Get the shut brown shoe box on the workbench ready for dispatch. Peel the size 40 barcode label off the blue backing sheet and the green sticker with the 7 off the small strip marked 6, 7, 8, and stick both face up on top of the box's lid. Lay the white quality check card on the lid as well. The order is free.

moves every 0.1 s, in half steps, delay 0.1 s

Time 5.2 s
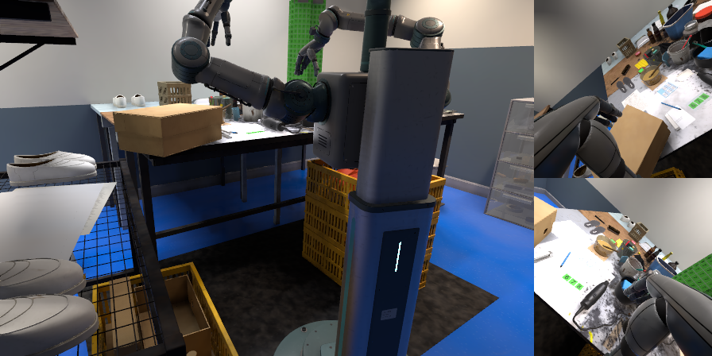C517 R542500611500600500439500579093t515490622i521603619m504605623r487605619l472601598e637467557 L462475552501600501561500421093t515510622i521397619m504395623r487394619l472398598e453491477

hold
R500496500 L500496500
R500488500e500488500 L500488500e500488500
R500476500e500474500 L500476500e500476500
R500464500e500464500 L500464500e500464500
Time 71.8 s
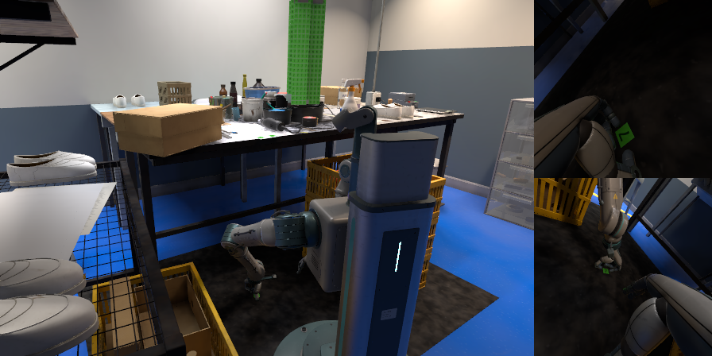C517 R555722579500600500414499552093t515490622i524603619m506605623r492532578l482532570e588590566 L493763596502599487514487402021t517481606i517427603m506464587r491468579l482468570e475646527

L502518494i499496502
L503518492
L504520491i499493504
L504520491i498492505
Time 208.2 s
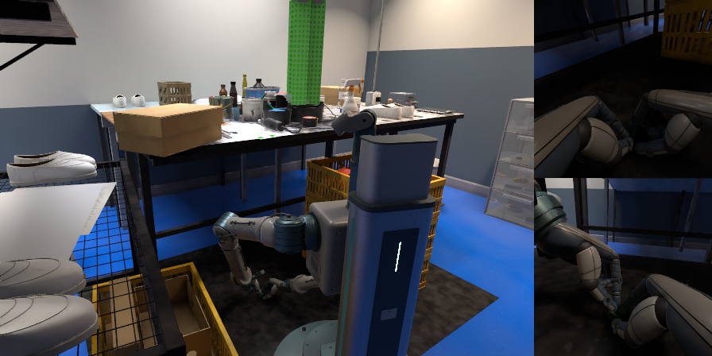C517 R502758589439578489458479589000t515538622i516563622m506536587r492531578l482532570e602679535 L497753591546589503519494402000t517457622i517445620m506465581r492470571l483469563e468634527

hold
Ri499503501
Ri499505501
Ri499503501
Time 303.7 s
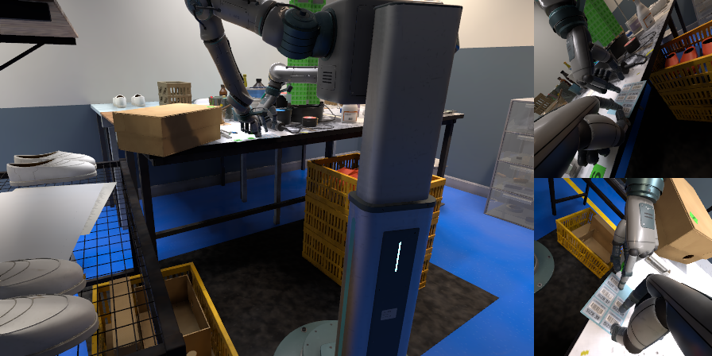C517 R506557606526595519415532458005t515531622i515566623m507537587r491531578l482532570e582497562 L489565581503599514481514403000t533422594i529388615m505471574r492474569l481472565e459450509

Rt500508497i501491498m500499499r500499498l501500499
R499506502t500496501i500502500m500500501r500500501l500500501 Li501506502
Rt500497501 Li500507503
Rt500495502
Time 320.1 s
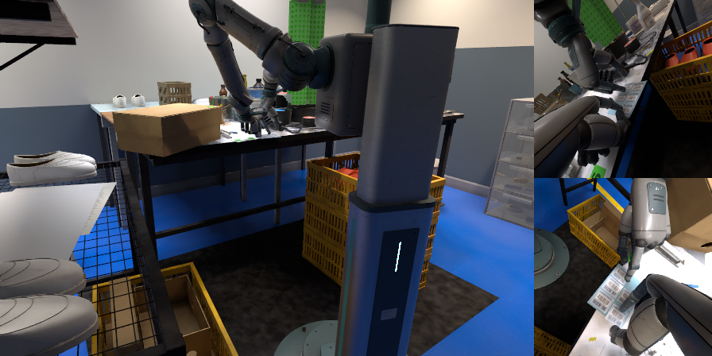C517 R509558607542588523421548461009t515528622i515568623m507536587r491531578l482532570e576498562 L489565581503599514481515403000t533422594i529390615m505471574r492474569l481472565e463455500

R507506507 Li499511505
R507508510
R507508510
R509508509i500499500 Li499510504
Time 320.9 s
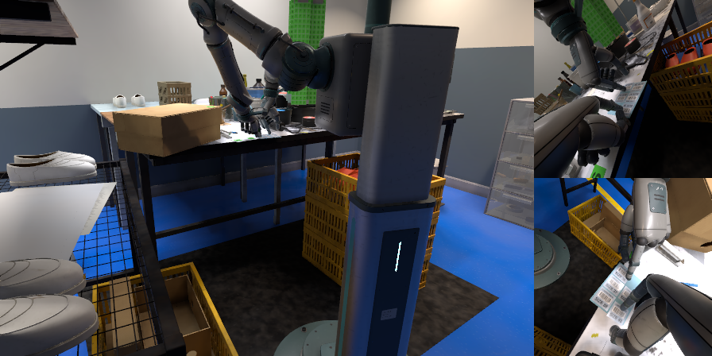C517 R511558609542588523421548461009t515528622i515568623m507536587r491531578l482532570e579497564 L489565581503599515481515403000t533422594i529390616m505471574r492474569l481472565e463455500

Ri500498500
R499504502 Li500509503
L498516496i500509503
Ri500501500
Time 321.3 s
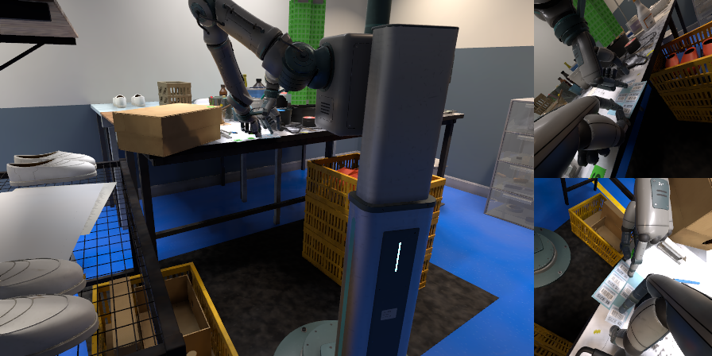C517 R511559609543587523422548461007t515528622i515565623m507536587r491531578l482532570e579497564 L489565581503599515481515403000t533422594i529390616m505471574r492474569l481472565e463455500

Li499510503
R500502503i500502500 Li499511503
R502504504
R504504505
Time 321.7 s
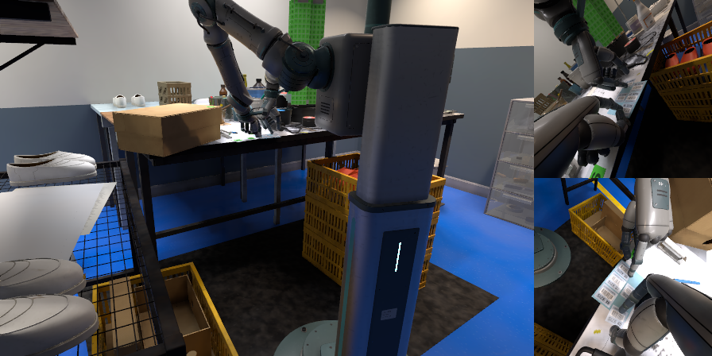C517 R511558609543587523422548461008t515528622i515566623m507536587r491531578l482532570e579497564 L489565581503599514481515403000t533422594i529389615m505471574r492474569l481472565e464454500

R505504506i499502500 Li499512504
R505504506
R505504506
R505504506i500502500
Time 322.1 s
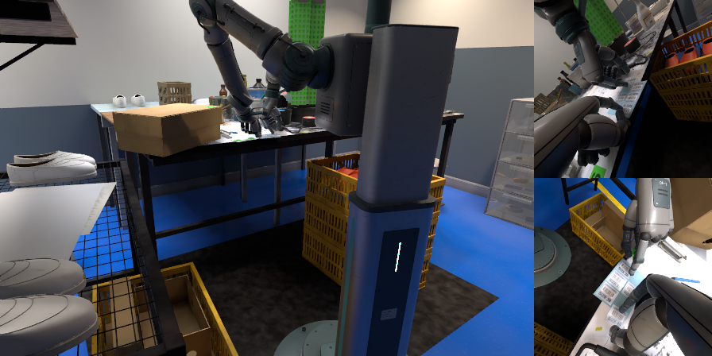C517 R512558609542588523422548461008t515528622i515566622m507536587r491531578l482532570e581497565 L489565581503599514481514403000t533422594i529390615m505471574r492474569l481472565e464454501

R508504506
R508504506 Li499512504
R505504506 L500516497
R504504505i500499500
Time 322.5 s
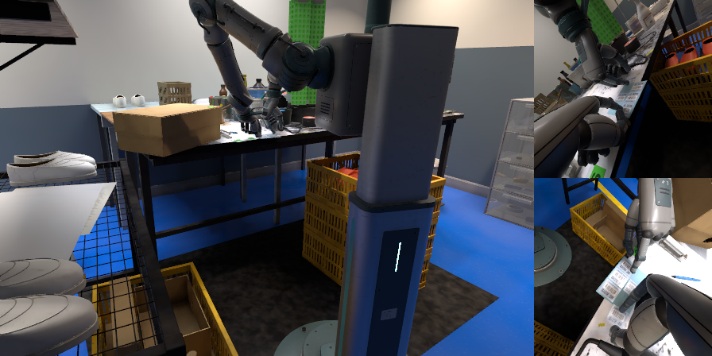C517 R514558610542588523422548461008t515528622i515567622m507536587r491531578l482532570e582497567 L489565581503599514481514403000t533422594i529390615m505471574r492474569l481472565e464454501

R504504505i500498500
R504504505i500497500 L498516496i499512505
R502504504i500499500
Ri500501500
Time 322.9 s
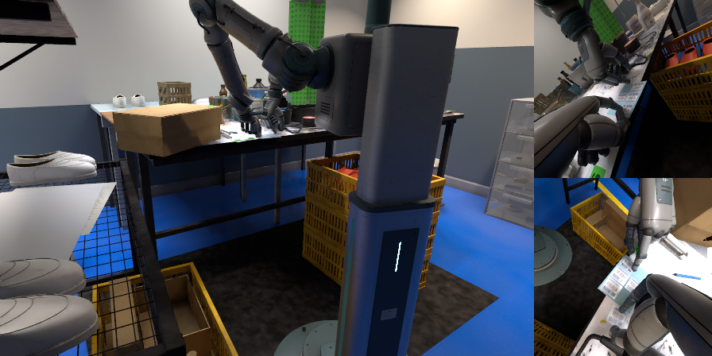C517 R515559611543587523422548461007t515528622i515565622m507536587r491531578l482532570e584497567 L489565581503599514481515403000t533422594i529390616m505471574r492474569l481472565e463454500

R499502502i500502500 Li500511504
hold
hold
R496502502
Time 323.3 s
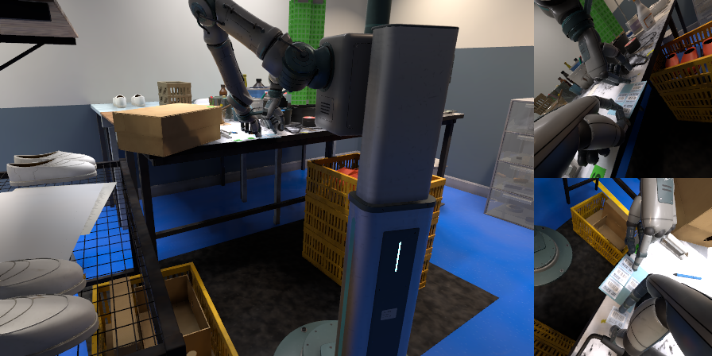C517 R515559611543587523422549461008t515528622i515566622m507536587r491531578l482532570e584497567 L489565581503599514481515403000t533422594i529390616m505471574r492474569l481472565e463455500

R494502501i499502501 Li499511504
R496502499i500501501
R496502499
R494500501i500501500 Li499510504
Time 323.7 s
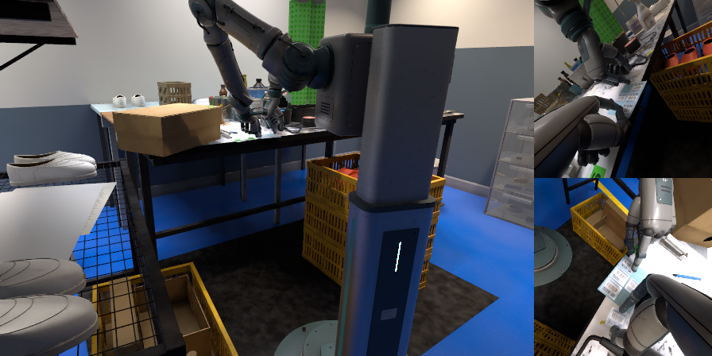C517 R514559611543587523422549461008t515528622i515566623m507536587r491531578l482532570e583497567 L489565581503599514481515403000t533422594i529390616m505471574r492474569l481472565e463455500

R494496501
R497490500 Li500510503
R499484502 Li499512504
R498480503 Li499511503
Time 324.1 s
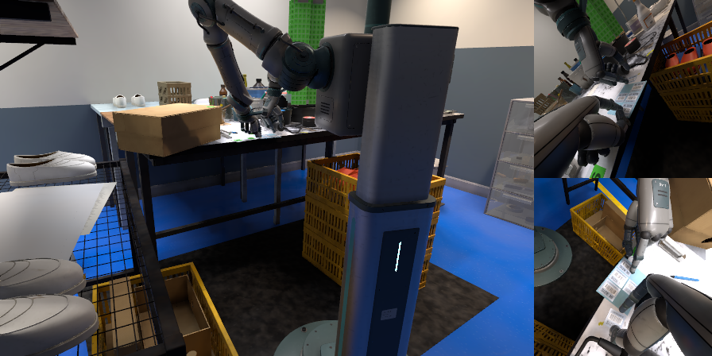C517 R514556610543587523422548461008t515528622i515567623m507536587r491531578l482532570e583496567 L489565581503599514481515403000t533422594i529389616m505471574r492474569l481472565e463455500

R498478503
R499480502
R499486502
R499494502 Li500512504
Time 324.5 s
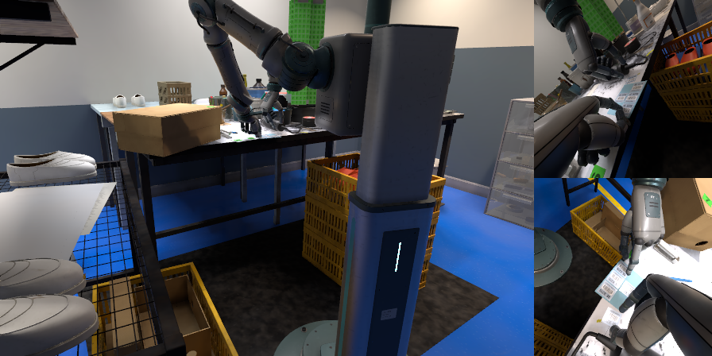C517 R514552610543587523422548461008t515528622i515567623m507536587r491531578l482532570e583494567 L489565581503599514481515403000t533422594i529390615m505471574r492474569l481472565e463455500

hold
hold
R508498503497502508500 Li499512504
R516492502492504514500
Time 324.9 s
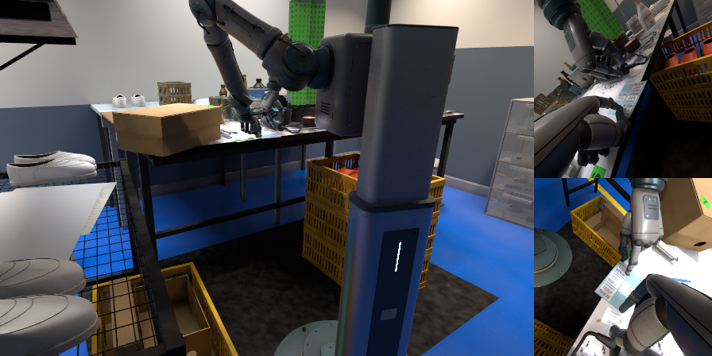C517 R514551610541589522420546461008t515528622i515567623m507536587r491531578l482532570e586493569 L489565581503599514481515403000t533422594i530390615m505471574r492474569l481472565e463455500

R529484501488506524500
R534480497486508530500e602508543 Li499513505
R538478498484510533500
R537480497484510533500
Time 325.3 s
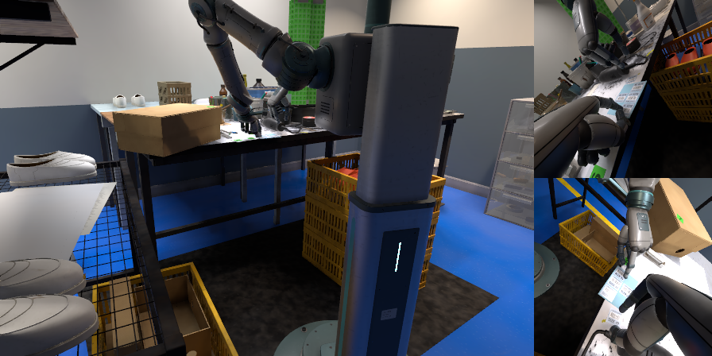C517 R521547609523597512411526463008t515528622i515567623m507536587r491531578l482532570e606494577 L489565581503599514481515403000t533422594i529390616m505471574r492474569l481472565e463454500

R536484494484510533500 L498518496i499512504
R533488491484508530500
R520496497489506519500 Le522488528
R504500501495502507500 Li499511504e533478536
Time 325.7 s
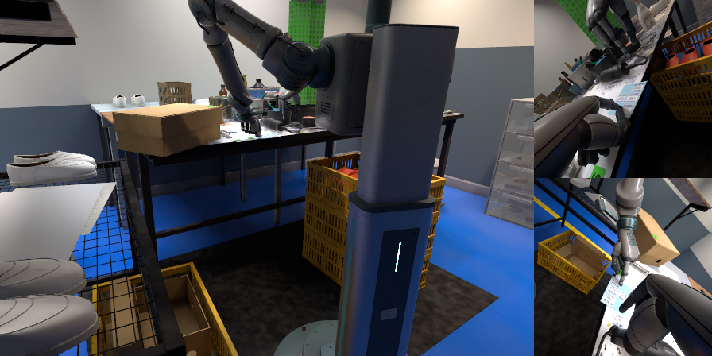C517 R527544607502600502406503467008t515528622i515567623m507536587r491531578l482532570e623498578 L489565581503599515481515403000t533422594i529391616m505471574r492474569l481472565e464454501

Le537476541
Le539474545
Le544474548
R503504502498502503500 L497510498i499511504e549472542
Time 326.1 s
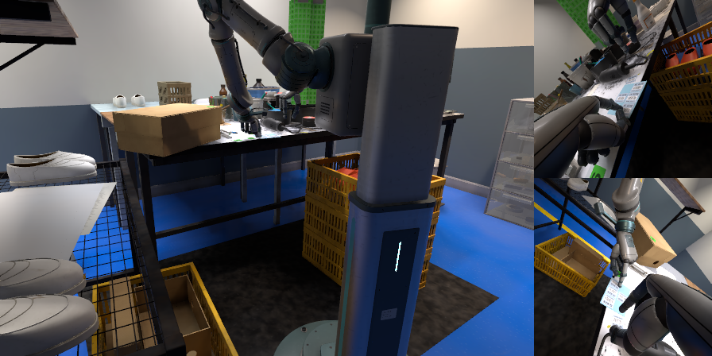C517 R526544606502600501406503467008t515528622i515567623m507536587r491531578l482532570e623498578 L489565581503599515481515403000t533422594i529390616m505471574r492474569l481472565e470449506

R511502498496508517500 L497492498e541470519
R517500493496516527500 L502470501490498503500
R521498488497518532500 L511454513488490504500i499510503
R522500483497518532500 L520446524486482502500i500499499
